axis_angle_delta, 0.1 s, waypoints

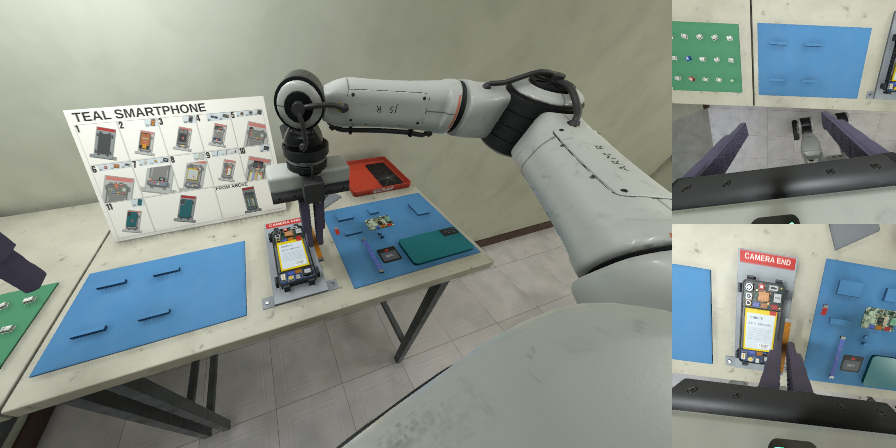R 452 -156 72, 0 0 -100, -18 -98 0, 9. L 418 249 208, 0 0 -100, 0 -100 0, 128. Head -28 42. Camera 144 -40 406, 65 -35 -67, -48 -88 0

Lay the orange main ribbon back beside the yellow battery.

right position: 1.0 1.9 0.0; rotation: 1.00 0.07 -0.06 0.5; gripper: 0.8
left position: 0.0 0.0 0.0; rotation: -0.27 0.11 0.96 0.2
head: 0.6 0.1
